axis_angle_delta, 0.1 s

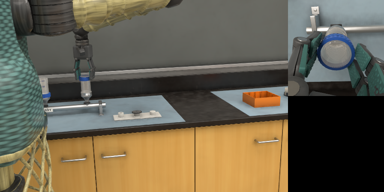R 700 -217 1091, 6 0 -100, 22 98 2, 58. Base. Camera -891 -430 1357, 97 -4 -23, -5 -100 -4

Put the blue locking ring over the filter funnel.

position: 0.0 -0.1 -1.3; rotation: -0.05 1.00 0.00 2.5; gripper: 5.4
base: 0.0 0.0 0.0
